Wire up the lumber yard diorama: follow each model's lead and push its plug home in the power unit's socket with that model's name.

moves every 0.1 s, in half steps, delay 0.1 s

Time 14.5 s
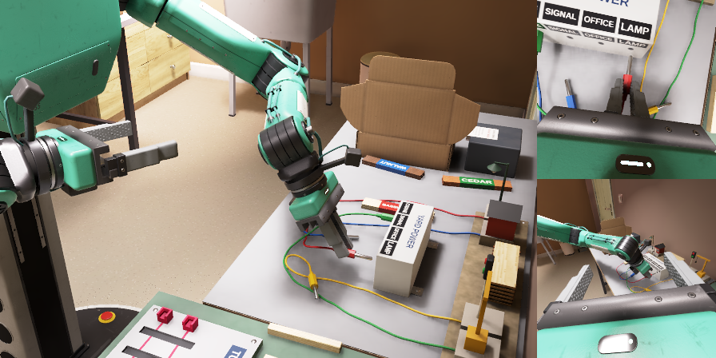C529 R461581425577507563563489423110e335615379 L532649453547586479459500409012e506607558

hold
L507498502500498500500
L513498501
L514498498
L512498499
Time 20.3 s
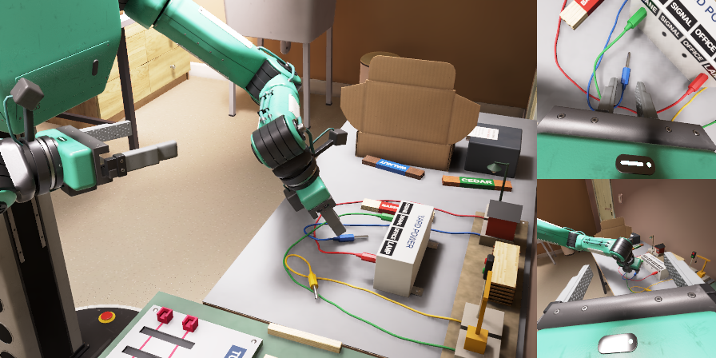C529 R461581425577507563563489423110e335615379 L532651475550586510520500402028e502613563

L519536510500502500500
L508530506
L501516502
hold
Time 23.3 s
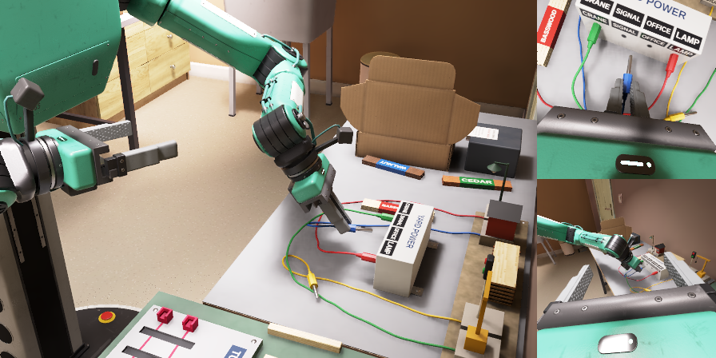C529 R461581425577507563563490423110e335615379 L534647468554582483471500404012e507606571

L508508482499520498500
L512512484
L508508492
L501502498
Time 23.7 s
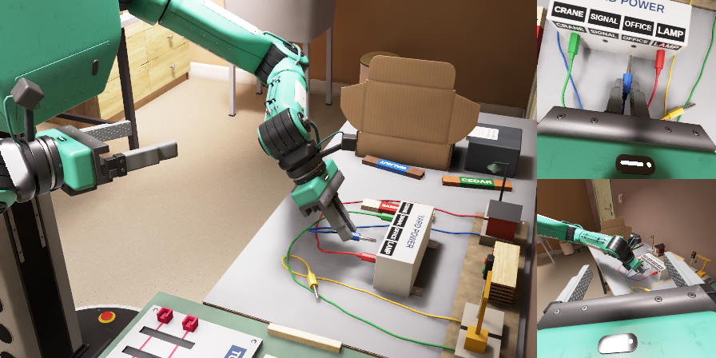C529 R461581425577507563563490423110e335615379 L536649464553582477460500409012e507605570

hold
hold
hold
L506498500499498498500
L512498499
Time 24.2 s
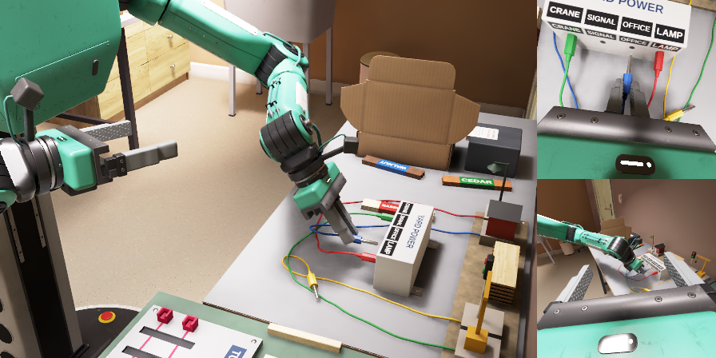C529 R461581425577507563563489423110e335615379 L536649464553581477460500408012e507605570

L515498496
L515498496
L513498495
L513498495
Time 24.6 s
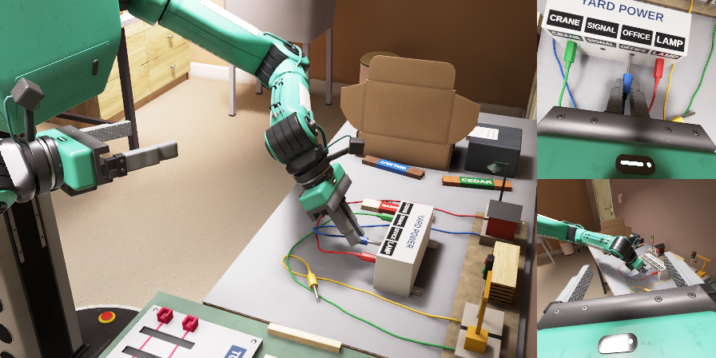C529 R461581425577507563563490423110e335615379 L539649463554581477460500408012e507605569

L519498495499500498500
L523498494
L523498494498500499500
L529498491497500497500
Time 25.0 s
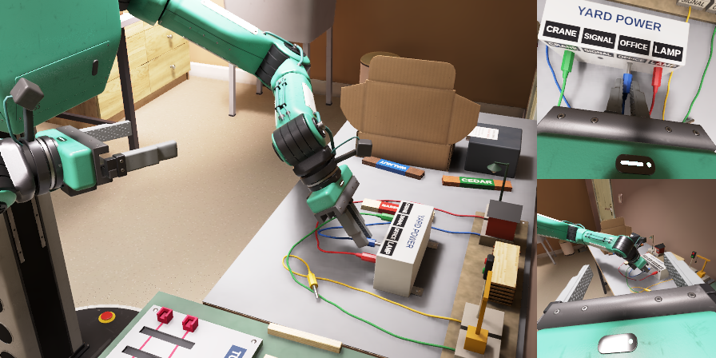C529 R461581425577507563563489423110e335615379 L543649461554581477460500408012e508604568

L530500490
L536500489498498494500
L532502490
L527502493498500492500
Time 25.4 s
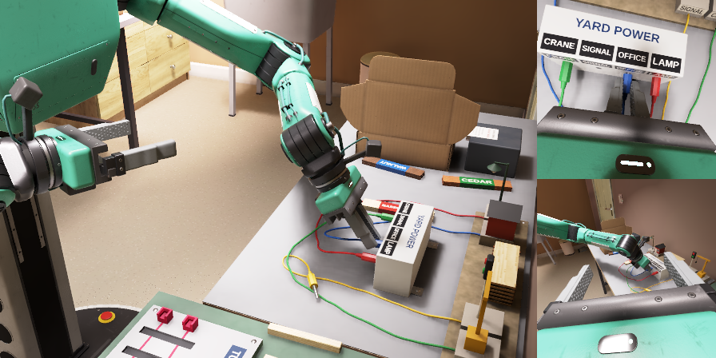C529 R461581426577507563563489423110e335615379 L546649460554581477460500408012e508603565

L529502492496500493500
L531502492
L533502492
L531502492
L522502496497498495500
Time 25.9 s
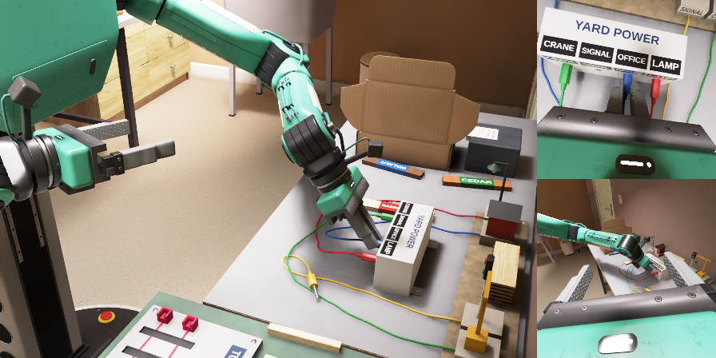C529 R460581426577507563563489423110e335615379 L546649460554581477460500408011e508603565

L510500499497498497500
L503500503499500498500
L497500505500500500500
L495500505
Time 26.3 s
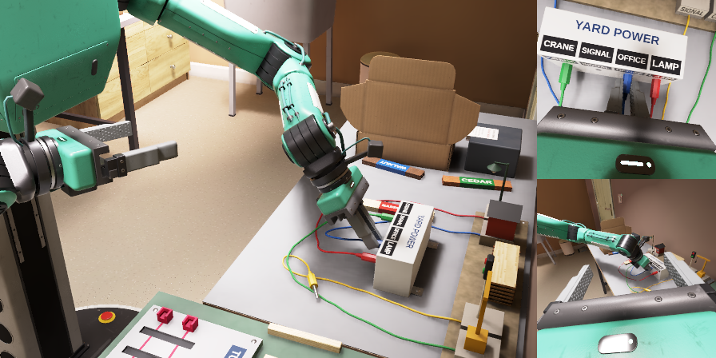C529 R462581425577507563563490423110e335615379 L546649460554581477460500408011e508603566

hold
hold
L497500505500498500516
hold
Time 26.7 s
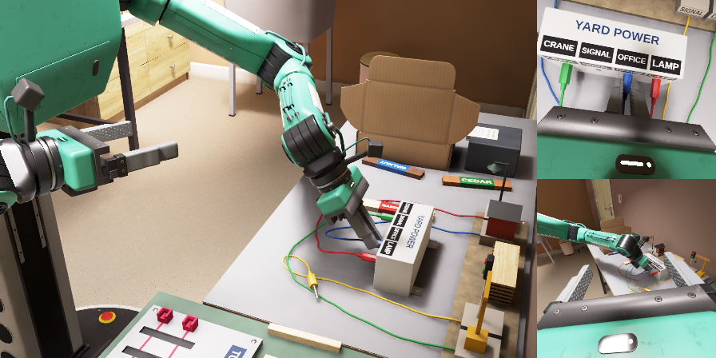C529 R461581425577507563563490423110e335615379 L546649460554581476460500408012e508604566

hold
hold
L492486502501502502500
L484464500501504502500
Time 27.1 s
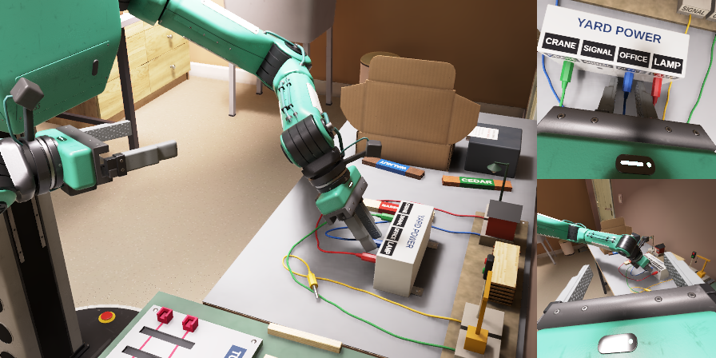C529 R461581425577507563563489423110e335615379 L545649460554581477461500408027e508603567

L475456498500512500500
L467470494500524500500
L465486491502532501500
L466496488502536501500
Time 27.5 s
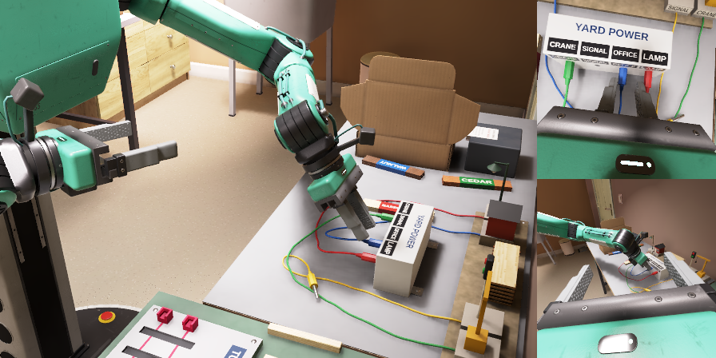C529 R461581425577507563563489423110e335615379 L540643459551581471450501414027e510600569

L468500488502536501500
L466500488501536504500
L466498488501536504500
L466498490501536502500
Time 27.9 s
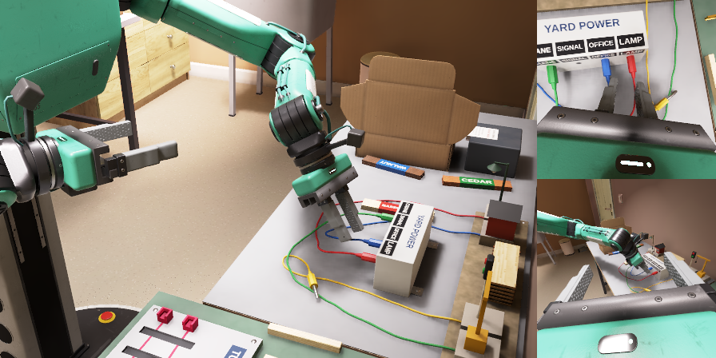C529 R461581425577507563563490423110e335615379 L533643456541582461429501429027e511598572

L466498490502536501500
L466498488502536501500
L468498488501536502500
L468500490501536504500
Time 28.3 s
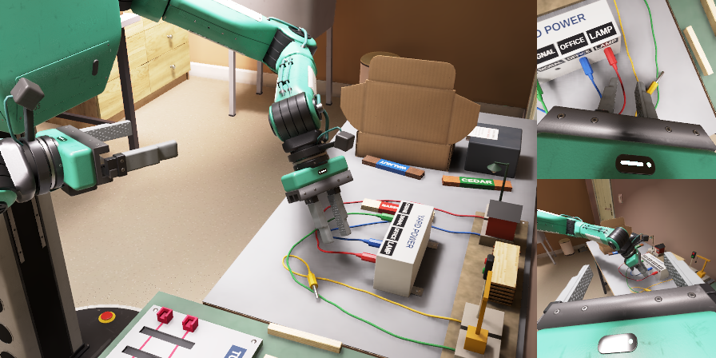C529 R461581425577507563563490423110e335615379 L526642454529583453414501450027e512596573

L468500490503536503500e502496499
L468504490502534501500e501498496
L471512491501534502500
L478518493501534502500
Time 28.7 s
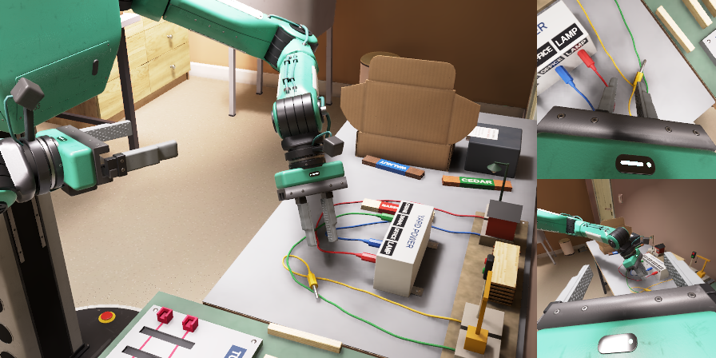C529 R461581425577507563563489423110e335615379 L520643451515584448404501473027e512595573

L484526496502530501500
L489532499502524501500e510480491
L494526502501516502500e518460491
Le513470495
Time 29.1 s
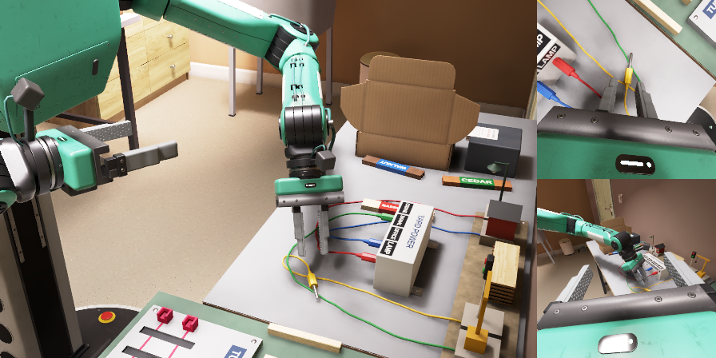C529 R461581425577507563563490423110e335615379 L517649450504585448400500493027e514591572

hold
L499500502
hold
L498504494499496498496
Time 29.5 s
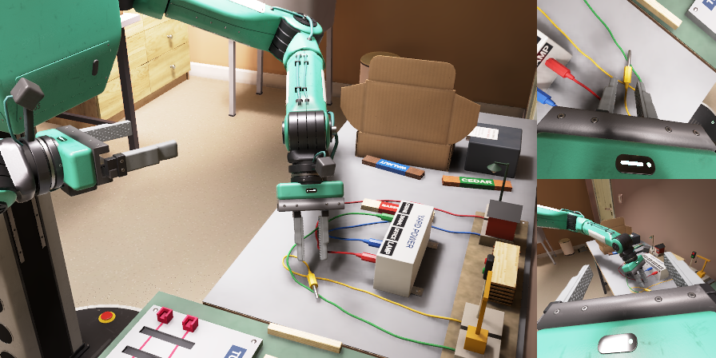C529 R461581425577507563563489423110e335615379 L517650450503585447400499494027e515590572

L497510480499492498500
L495520474500492500500
L496528478500492500500
L499530490
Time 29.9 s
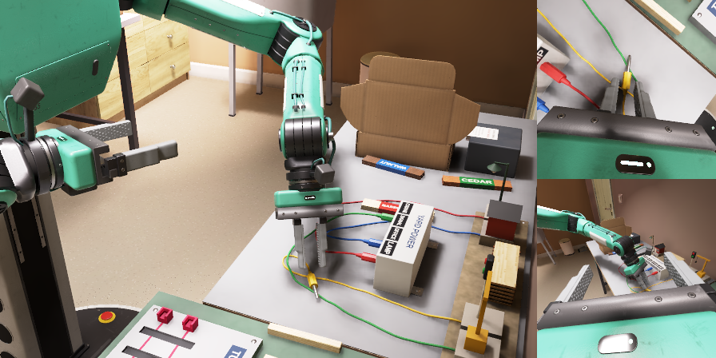C529 R461581425577507563563490423110e335615379 L517653446505585448401500490023e514593567

L498522499
L499512502
L499506502
hold
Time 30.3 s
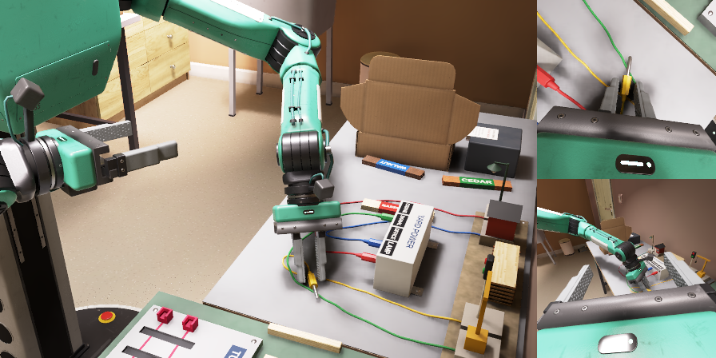C529 R461581425577507563563489423110e335615379 L517658445506585447401500488023e513594566

hold
L501502502500500500476
hold
L499500502
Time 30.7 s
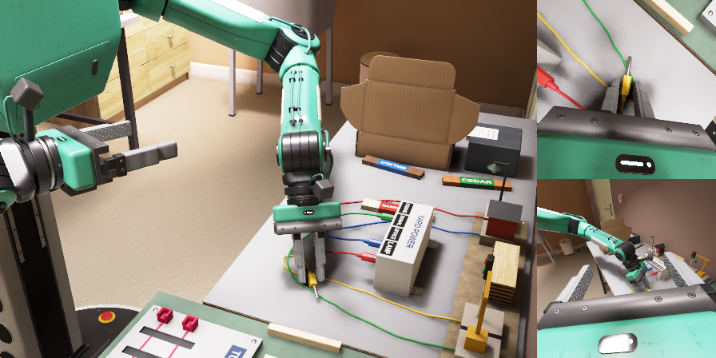C529 R461581425577507563563490423110e335615379 L517658445506585447401500488012e513594566

hold
hold
hold
L499480502
L499458504502498499500
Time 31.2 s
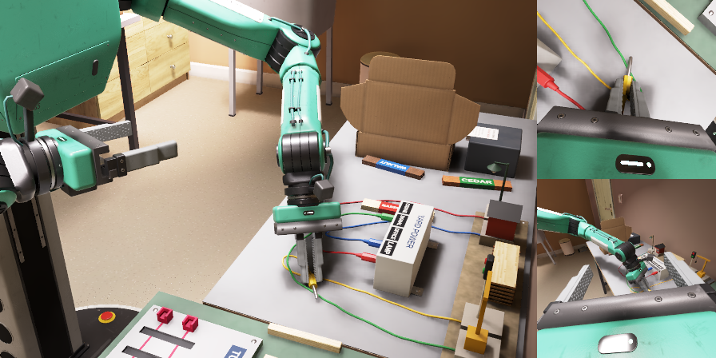C529 R461581425577507563563490423110e335615379 L517657445506585448401500488012e513594566

L504432507500496500500
L507426513500490500500
L516442523500480500500
L521468532500470500500
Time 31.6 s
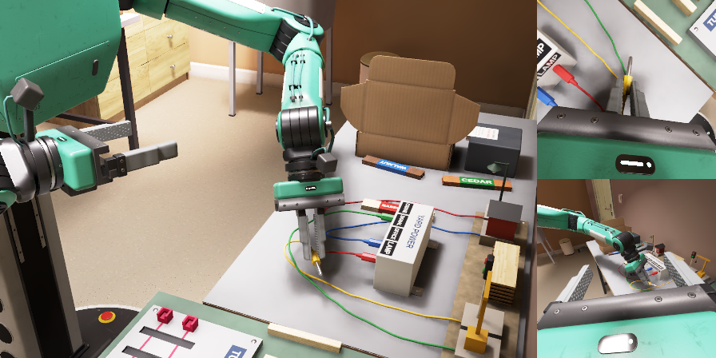C529 R461581425577507563563489423110e335615379 L518644447510585449402500481012e515588569

L526486537498464499500
L526494537498464499500
L524498537499464498500
L525498539500464500500
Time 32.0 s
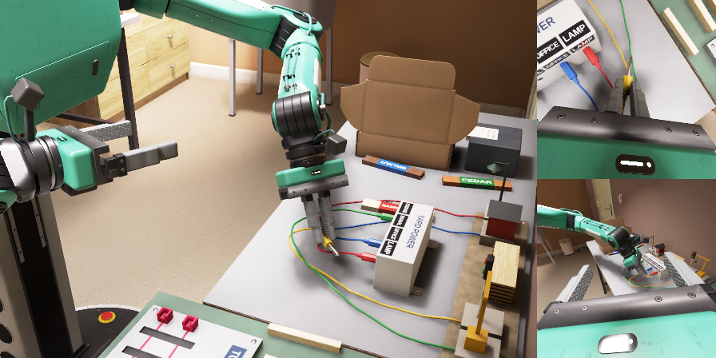C529 R461581425577507563563490423110e335615379 L524642455523585452410500456012e515589574

L525500539500462500500
L527498539499464498500
L526498537499464498500
L524498537499464498500
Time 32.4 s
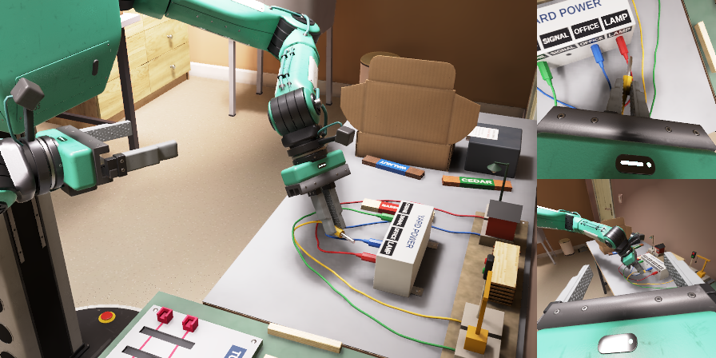C529 R461581425577507563563490423110e335615379 L530642462535584460425500434012e513591578

L524498537500464500500
L524498537499464498500
L527498539499464498500
L526502537499464498500
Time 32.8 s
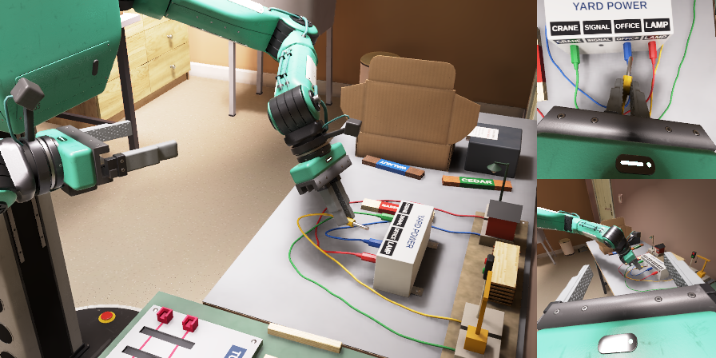C529 R461581425577507563563490423110e335615379 L535643470545584470444500417012e512592580

L525512533500468500500
L524524527500476500500
L520528515500486500500
L516524504
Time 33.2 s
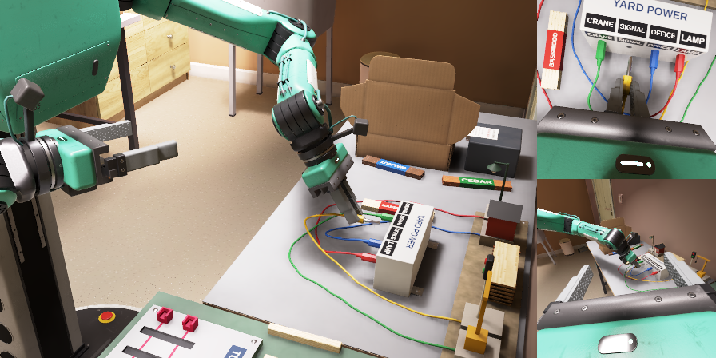C529 R461581425577507563563490423110e335615379 L540647475549584479460500408012e511595580

L506514498
hold
hold
hold
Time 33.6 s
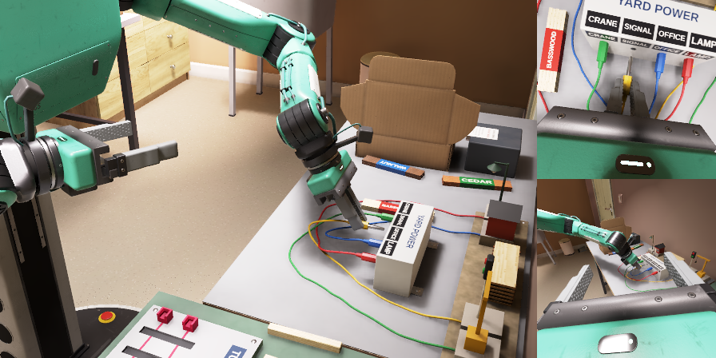C529 R461581425577507563563489423110e335615379 L541649474549584479460500408012e511595579

hold
L505498497
L511496493499500498500
L513496493
L513498495
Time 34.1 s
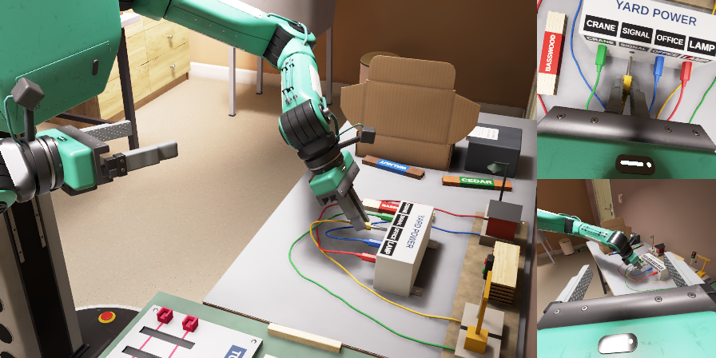C529 R461581425577507563563490423110e335615379 L543649473550584479460501408012e511595578

L515498494
L515498494
L521496493
L523496492498500499500
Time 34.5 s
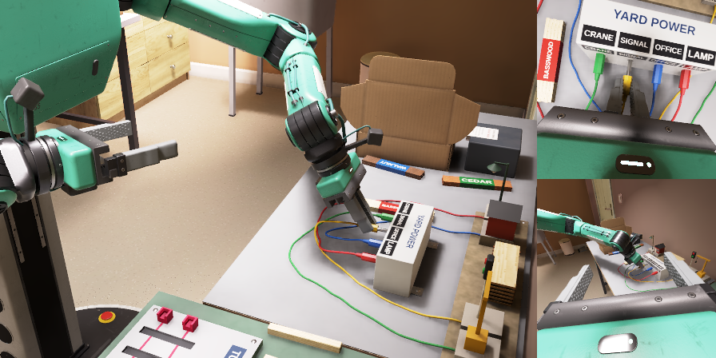C529 R461581426577507563563490423110e335615379 L546649472550584479460501408012e512595576

L523498492497500497500
L523498492
L527496491499500496500
L530498488499500496500
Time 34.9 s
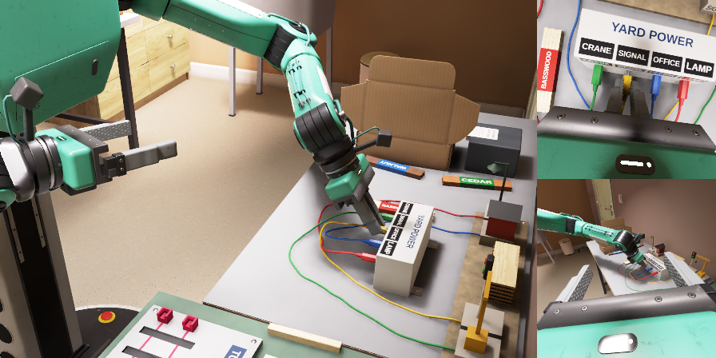C529 R461581426577507563563489423110e335615379 L550649470550584478460500408012e512595575

L527498491498500494500
L525498492
L529498491
L530498490496498493500
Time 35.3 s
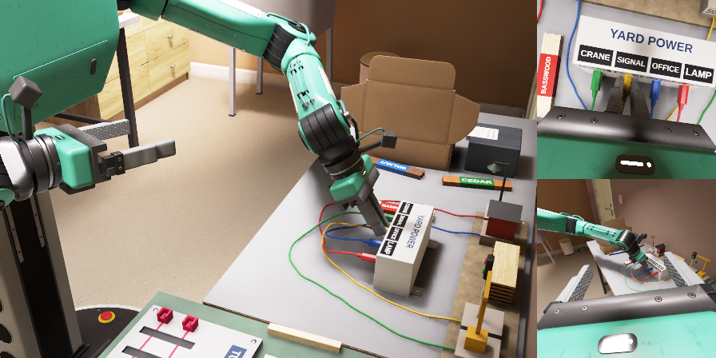C529 R461581426577507563564489424110e335615379 L551649470550584479460501409012e512595573

hold
L529498491
L519498495495500495500
L510496498497500497500
L501496502498498499500
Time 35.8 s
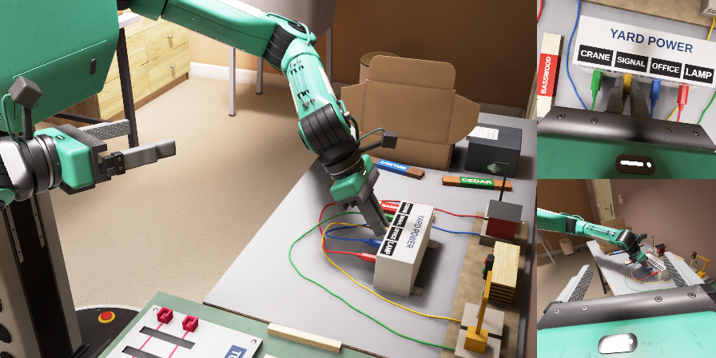C529 R461581426577507563563489423110e335615379 L551649470550584478459500409012e512594574

L495496503500498500500
L495496503
hold
hold
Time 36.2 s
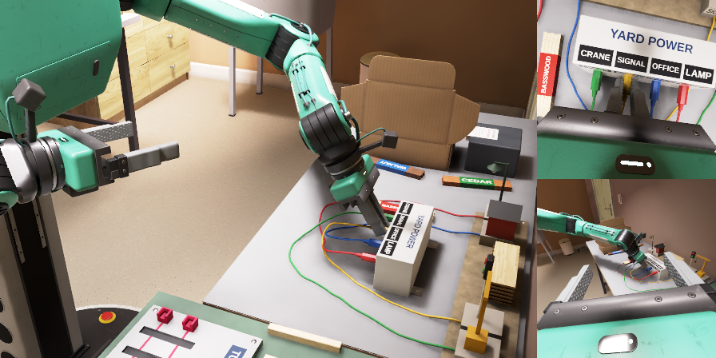C529 R462581425577507563563490423110e335615379 L551649470550584479460501408012e513594574

hold
L499498502
hold
hold
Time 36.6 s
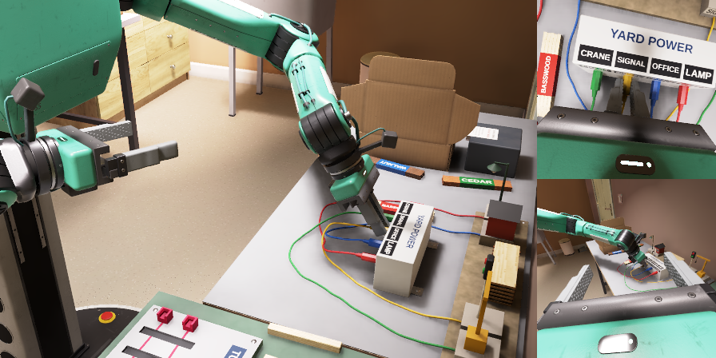C529 R461581425577507563563489423110e335615379 L551649470550584479460501408012e512594574

hold
L499498502
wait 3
L499498502500500500520
hold
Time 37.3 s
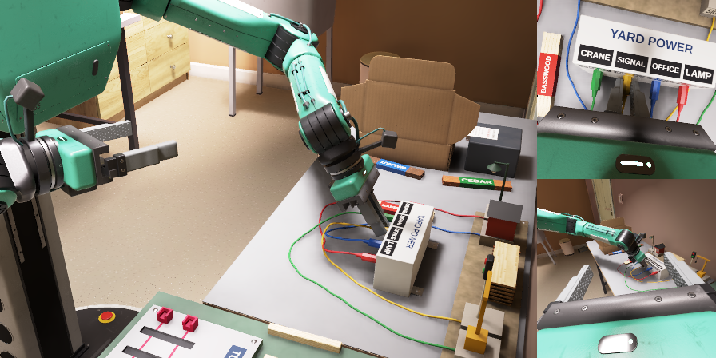C529 R461581425577507563563490423110e335615379 L551649470550584479460501408024e512594574

hold
hold
hold
L493482504
L486458508
